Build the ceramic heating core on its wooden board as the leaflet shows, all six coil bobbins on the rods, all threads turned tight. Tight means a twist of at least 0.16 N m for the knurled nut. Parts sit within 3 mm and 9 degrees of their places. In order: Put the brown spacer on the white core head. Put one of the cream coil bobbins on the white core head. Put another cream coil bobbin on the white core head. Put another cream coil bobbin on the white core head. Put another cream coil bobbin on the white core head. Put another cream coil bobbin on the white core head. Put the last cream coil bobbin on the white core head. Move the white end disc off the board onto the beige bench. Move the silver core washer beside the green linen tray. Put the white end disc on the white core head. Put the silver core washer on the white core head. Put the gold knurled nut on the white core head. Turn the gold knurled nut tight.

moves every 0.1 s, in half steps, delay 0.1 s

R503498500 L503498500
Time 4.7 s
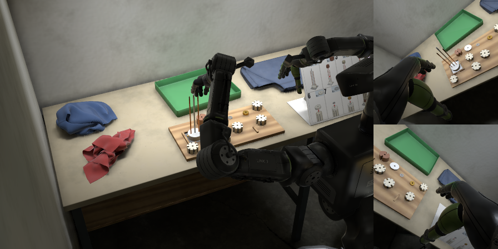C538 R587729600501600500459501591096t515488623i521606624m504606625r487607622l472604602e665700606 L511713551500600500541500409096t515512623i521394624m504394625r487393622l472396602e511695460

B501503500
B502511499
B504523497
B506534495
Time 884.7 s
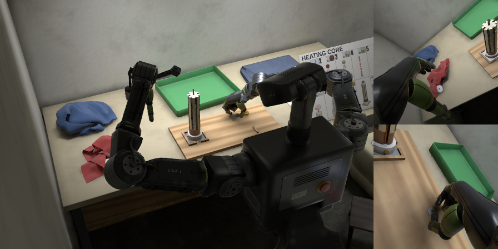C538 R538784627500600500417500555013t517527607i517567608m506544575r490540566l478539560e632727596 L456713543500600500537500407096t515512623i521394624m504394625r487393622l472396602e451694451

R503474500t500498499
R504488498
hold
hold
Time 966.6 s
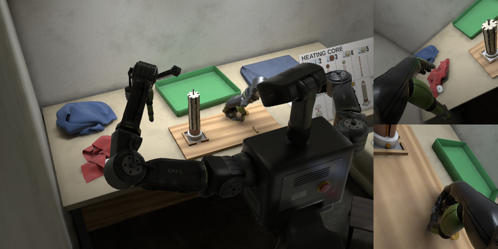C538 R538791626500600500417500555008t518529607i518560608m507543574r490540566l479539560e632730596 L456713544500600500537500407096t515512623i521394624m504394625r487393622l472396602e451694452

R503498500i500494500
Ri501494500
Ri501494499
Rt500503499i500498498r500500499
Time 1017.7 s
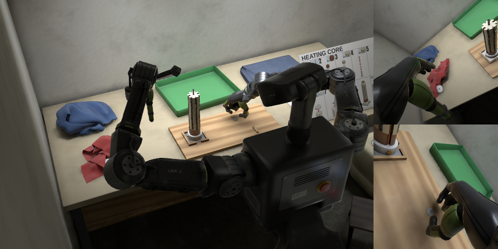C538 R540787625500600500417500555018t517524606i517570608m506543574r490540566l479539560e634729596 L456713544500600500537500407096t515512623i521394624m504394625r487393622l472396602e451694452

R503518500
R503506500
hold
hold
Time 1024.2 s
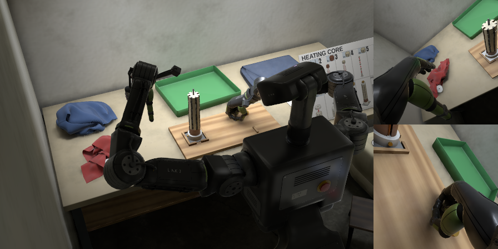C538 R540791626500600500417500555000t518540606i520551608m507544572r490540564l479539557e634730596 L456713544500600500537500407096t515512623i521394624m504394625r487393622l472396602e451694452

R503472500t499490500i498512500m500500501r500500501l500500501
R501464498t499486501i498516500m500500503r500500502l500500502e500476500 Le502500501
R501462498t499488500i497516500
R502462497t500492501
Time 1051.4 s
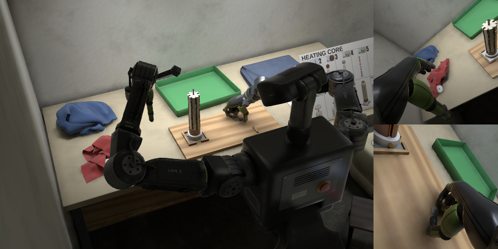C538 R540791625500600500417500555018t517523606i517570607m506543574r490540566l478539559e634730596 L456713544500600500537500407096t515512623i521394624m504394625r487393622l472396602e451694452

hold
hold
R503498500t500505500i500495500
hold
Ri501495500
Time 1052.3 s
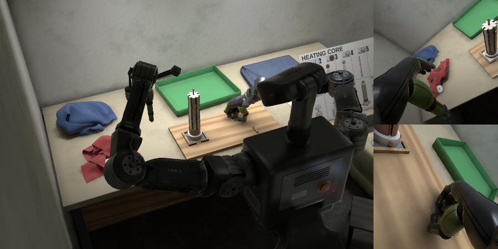C538 R540791625500600500417500555008t517529606i518562608m506543574r490540566l478539559e634730596 L456713544500600500537500407096t515512623i521394624m504394625r487393622l472396602e451694452

Rt500503500i500495500
Rt500504500i501495500
Rt500504500i501495500
Rt500504500i501495500
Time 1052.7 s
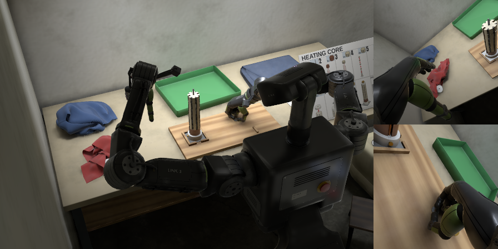C538 R540791625500600500417500555001t518533607i519555608m506543574r490540566l478539559e634730596 L456713544500600500537500407096t515512623i521394624m504394625r487393622l472396602e451694452

Rt500503500i500496500
Rt500503500
Rt500503500
Rt500504500
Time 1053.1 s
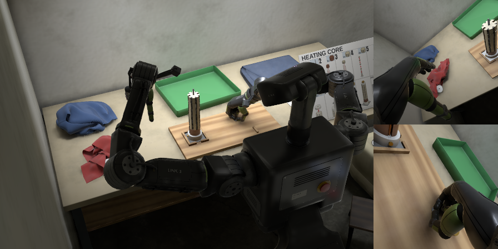C538 R540791625500600500417500555000t518537607i519552608m506543574r490540566l478539559e634730596 L456713544500600500537500407096t515512623i521394624m504394625r487393622l472396602e451694452

Rt500505500
Rt500505500
Rt500502499i500497499
Rt501502498i501496498m500500497r500500498l501501498
R503496500t501502497m500500498l501500498
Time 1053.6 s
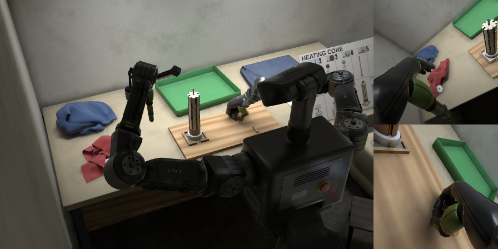C538 R540791625500600500417500555000t517540607i519552608m506543574r490540566l478539559e634730596 L456713543500600500537500407096t515512623i521394624m504394625r487393622l472396602e451694452

R503486500t500498499i500502499
R503472500t499491500i498512500m500500501r500500501l500500501
R502464497t499486501i498516500m500500502l500500502
R502462497t500488499i498516500r500500502e500476500 Le500500500
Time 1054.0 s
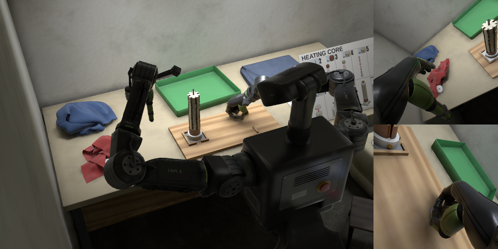C538 R540788626500600500417500555000t517535606i519557608m506543573r490540565l479539558e634728596 L456713544500600500537500407096t515512623i521394624m504394625r487393622l472396602e451694452

R501464498t500491500
R503468500
R503480500
hold
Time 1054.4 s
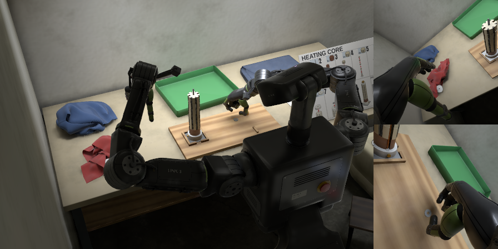C538 R540781625500600500417500555018t517524606i517570607m506543574r490540566l479539559e635724596 L456713543500600500537500407096t515512623i521394624m504394625r487393622l472396602e451694452

hold
R501498498
R501500498
R502514497
R504532498
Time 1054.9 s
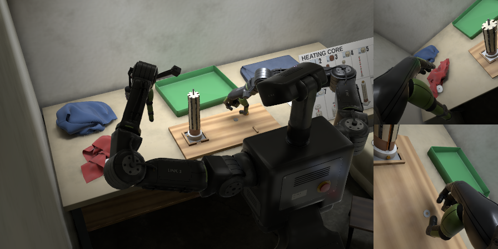C538 R540782625500600500417500555018t517524606i517570607m506543574r490540566l479539559e635725596 L456713543500600500537500407096t515512623i521394624m504394625r487393622l472396602e451694452

R504540498
R503538500
R501528498
R501518498
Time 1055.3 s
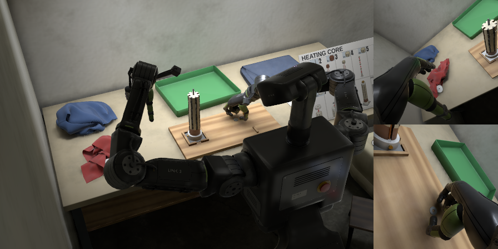C538 R540790625500600500417500555018t517524606i517570607m506543574r490540566l479539559e634729596 L456713544500600500537500407096t515512623i521394624m504394625r487393622l472396602e451694452

hold
hold
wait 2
Rt500505500i500495500
hold
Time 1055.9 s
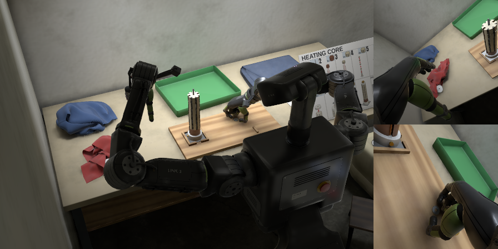C538 R540791625500600500417500555018t517524606i517570607m506543574r490540566l479539559e634730596 L456713544500600500537500407096t515512623i521394624m504394625r487393622l472396602e451694452

hold
Ri500495500
Rt500501500i500495500
Rt500501500
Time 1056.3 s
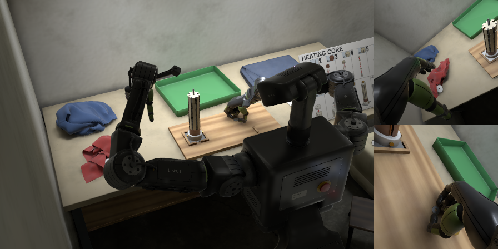C538 R540791625500600500417500555010t517529607i518564608m506543574r490540566l479539559e634730596 L456713544500600500537500407096t515512623i521394624m504394625r487393622l472396602e451694452

Rt500503500i500495500
Rt500504500i500495500
Rt500504500i500495500
Rt501504500i501495500
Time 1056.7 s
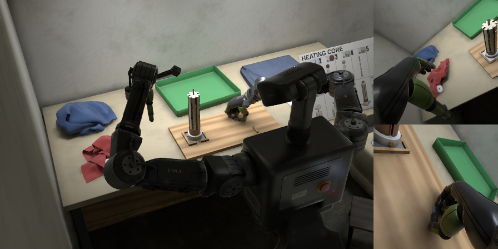C538 R540791625500600500417500555004t517532607i518558608m506543574r490540566l479539559e634730596 L456713544500600500537500407096t515512623i521394624m504394625r487393622l472396602e451694452

Rt500503500i500495500
Rt500503500i501495500
Rt500503500
Rt500503500
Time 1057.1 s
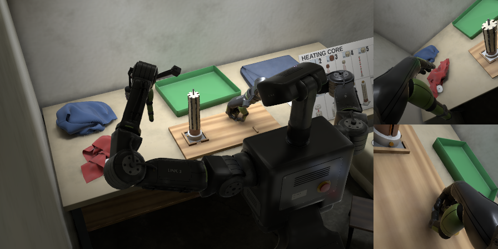C538 R540791625500600500417500555000t517536607i519553608m506543574r490540566l479539559e634730596 L456713544500600500537500407096t515512623i521394624m504394625r487393622l472396602e451694452

Rt500503500
Rt500504500
Rt500505500
Rt500501499i500498499
Rt500502498i500496498m500500498r500500498l500500498
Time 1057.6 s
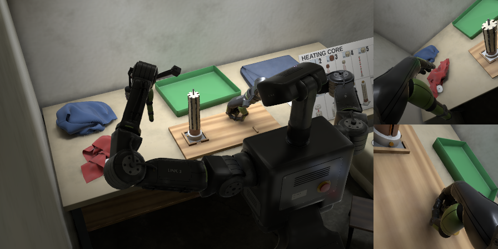C538 R540791625500600500417500555000t517540607i519552608m506543574r490540566l479539559e634730596 L456713544500600500537500407096t515512623i521394624m504394625r487393622l472396602e451694452

Ri500497498
R503486500t500498499i500502499
R503472500t500491500i499512500m500500501r500500501l500500501
R501464498t499486500i498516500m500500502l500500502
R502462497t500489499i498516500e500476500 Le501500498
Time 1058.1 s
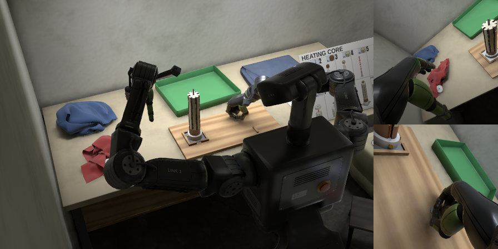C538 R540788625500600500417500555000t517535606i519557608m507543573r491540565l479539558e634728596 L456713544500600500537500407096t515512623i521394624m504394625r487393622l472396602e451694452

R504464498t500491501
R503468500t500496500
R501480498
Rt500499500
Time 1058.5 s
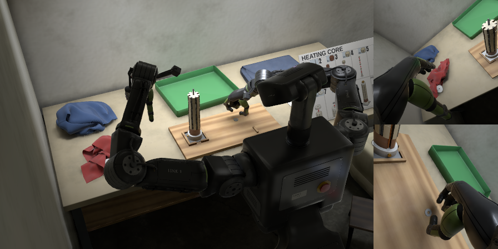C538 R540781625500600500417500555018t517524606i517570607m507543574r490540566l479539560e635724596 L456713543500600500537500407096t515512623i521394624m504394625r487393622l472396602e451694452

R503498500
hold
R503500500
R503514500
R502532501
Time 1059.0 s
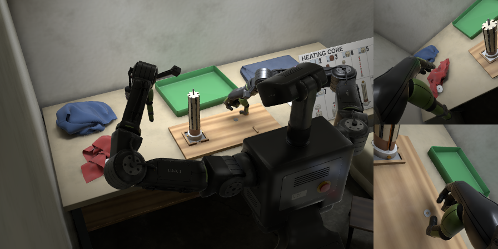C538 R540782625500600500417500555018t517524606i517570607m507543574r490540566l479539560e635725596 L456713543500600500537500407096t515512623i521394624m504394625r487393622l472396602e451694452

R502540501
R501536498
R501528498
R501518498
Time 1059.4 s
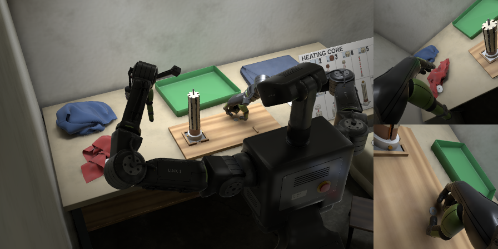C538 R540789625500600500417500555018t517524606i517570607m507543574r490540566l479539560e634728596 L456713544500600500537500407096t515512623i521394624m504394625r487393622l472396602e451694452

R503508500
hold
hold
Rt500505500i500495500
hold
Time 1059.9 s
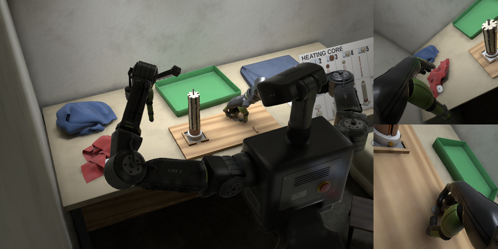C538 R540791625500600500417500555018t517524606i517570607m507543574r490540566l479539560e634730596 L456713544500600500537500407096t515512623i521394624m504394625r487393622l472396602e451694452

hold
Ri501495500
hold
Rt501502500i501495500
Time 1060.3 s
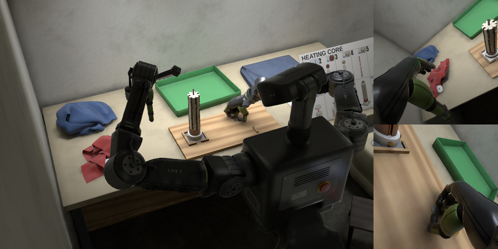C538 R540791625500600500417500555009t517529606i518563608m507543574r490540566l479539560e634730596 L456713544500600500537500407096t515512623i521394624m504394625r487393622l472396602e451694452

Rt500503500i500495500
Rt500503500i500495500
Rt500503500i500495500
Rt500503500i500495500
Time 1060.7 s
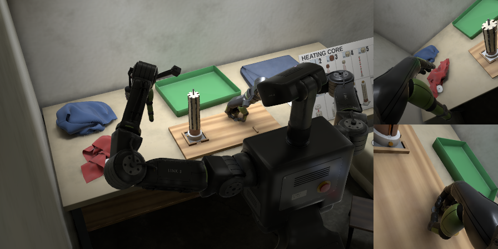C538 R540791625500600500417500555004t517532607i518558608m507543574r490540566l479539560e634730596 L456713544500600500537500407096t515512623i521394624m504394625r487393622l472396602e451694452

Rt500503500i500495500
Rt500504500i500495500
Ri500496500
Rt500504500i500498500
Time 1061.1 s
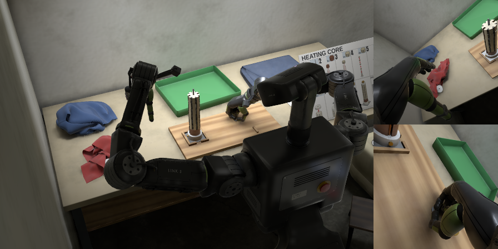C538 R540791625500600500417500555000t517536607i519552608m507543574r490540566l479539560e634730596 L456713544500600500537500407096t515512623i521394624m504394625r487393622l472396602e451694452

Rt500503500
Rt500504500
Rt500505500
Rt500501499i500498499
Rt501502498i501497498m500500498r500500498l500500498
R503496500
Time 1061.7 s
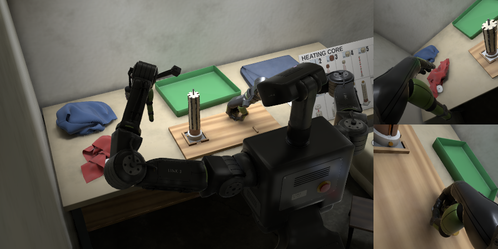C538 R540791625500600500417500555000t517540607i519552608m507543574r490540566l479539560e634730596 L456713544500600500537500407096t515512623i521394624m504394625r487393622l472396602e451694452

R503486500t500498499i500502499
R503472500t499490500i498512500m500500501r500500501l501500501
R502464497t499486500i498517500m500500502r500500502
R502462497i498516501l500500502e497476500
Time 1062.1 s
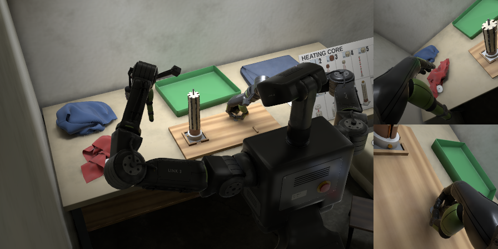C538 R540788626500600500417500555000t517537606i519554607m507543572r491540564l479539558e634729596 L456713544500600500537500407096t515512623i521394624m504394625r487393622l472396602e451694452

R501464498t500492501i499509500l500500501
R503468500t500496500
R503482500
R503490500
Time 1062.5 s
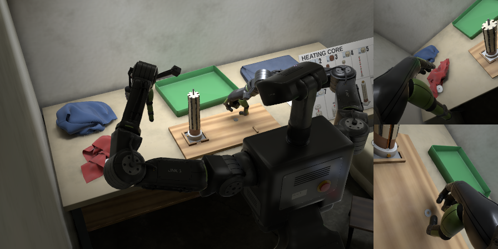C538 R540781625500600500417500555017t517524607i517570608m507543574r491540566l479539560e635725596 L456713544500600500537500407096t515512623i521394624m504394625r487393622l472396602e451694451

hold
hold
R501516498
R501534498
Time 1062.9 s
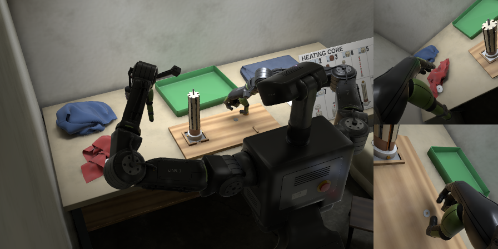C538 R540781625500600500417500555018t517524606i517570608m507543574r491540566l479539560e635725596 L456713544500600500537500407096t515512623i521394624m504394625r487393622l472396602e451694451

R501540498
R501536498
R502528497
R504518498
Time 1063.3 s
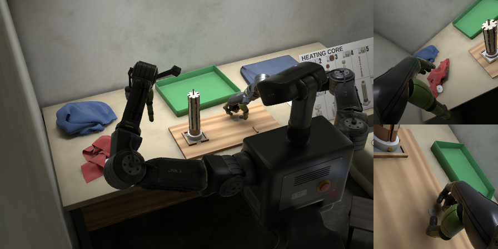C538 R540789625500600500417500555018t517524606i517570608m507543574r491540566l479539560e634729596 L456713544500600500537500407096t515512623i521394624m504394625r487393622l472396602e451694451

R503508500
hold
hold
hold
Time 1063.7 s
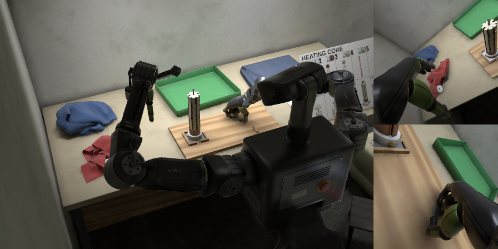C538 R540791625500600500417500555018t517524606i517570608m507543574r491540566l479539560e634730596 L456713544500600500537500407096t515512623i521394624m504394625r487393622l472396602e451694451

Rt500505500i500495500
hold
Rt501504500
Rt501502500i501495500
Ri501495500
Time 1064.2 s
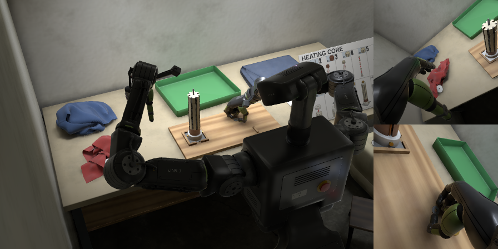C538 R540791625500600500417500555011t517528606i517565608m507543574r491540566l479539560e634730596 L456713544500600500537500407096t515512623i521394624m504394625r487393622l472396602e451694451

Rt500497500i501495500
Ri500495500
Ri500495500
Ri500495500
